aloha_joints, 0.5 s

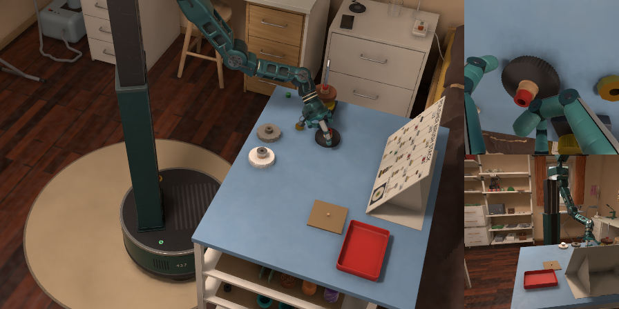R joints 9 27 49 -50 -54 -84, 585 -154 37, 28 -8 -96, -21 97 -14, 95, tips 0 -71 152, -19 -11 99, -65 37 153. Torso joints 763. Base. Camera 2 -1736 1545, 10 70 -70, 99 -14 1
[0.156, 0.466, 0.863, -0.879, -0.938, -1.461, 0.64, 0.000, -0.071, 0.152, -0.019, -0.011, 0.099, -0.065, 0.037, 0.153, 0.763, 0.000, 0.000, 0.000]

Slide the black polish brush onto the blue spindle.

[0.156, 0.522, 0.660, -0.977, -0.848, -1.306, 0.64, 0.000, -0.071, 0.152, -0.019, -0.011, 0.100, -0.065, 0.037, 0.153, 0.763, 0.000, 0.000, 0.000]
